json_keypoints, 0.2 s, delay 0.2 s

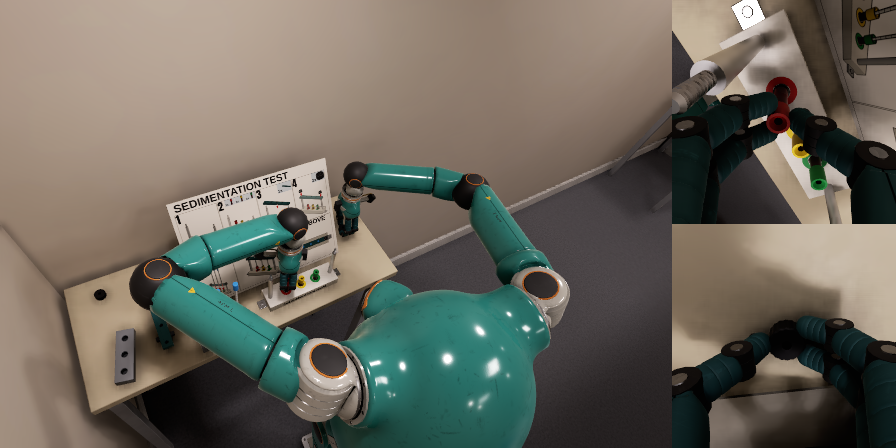R 513 -64 869, 0 0 -100, -100 -5 0, 17, tips 0 -17 145, 12 16 146, -12 17 147. L 354 172 930, -3 0 -100, 94 -34 -3, 6, tips 0 11 146, 12 -12 146, -12 -11 146. Base. Camera -137 381 1888, 52 -33 -79, -37 -92 14
{"right": {"points": [512.7, -63.7, 989.4, 531.3, -62.6, 869.4, 494.6, -64.4, 869.3], "thumb": [0.0, -17.3, 145.1], "index": [11.5, 16.5, 146.3], "middle": [-11.5, 16.8, 146.6]}, "left": {"points": [358.6, 171.9, 1049.9, 366.6, 167.7, 929.5, 342.4, 176.4, 930.4], "thumb": [0.0, 11.1, 145.5], "index": [11.5, -12.4, 146.2], "middle": [-11.5, -11.3, 146.5]}, "base": [0.0, 0.0, 0.000]}

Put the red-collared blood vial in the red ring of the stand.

{"right": {"points": [512.9, -63.8, 989.2, 524.1, -63.0, 869.2, 502.2, -64.1, 869.2], "thumb": [0.0, -8.3, 142.0], "index": [11.5, 9.3, 143.5], "middle": [-11.5, 9.4, 144.0]}, "left": {"points": [359.0, 172.1, 1028.6, 364.4, 168.9, 908.4, 345.6, 175.6, 909.0], "thumb": [0.0, 4.9, 143.2], "index": [11.5, -7.9, 144.7], "middle": [-11.5, -6.1, 144.4]}, "base": [-0.1, 0.0, 0.000]}
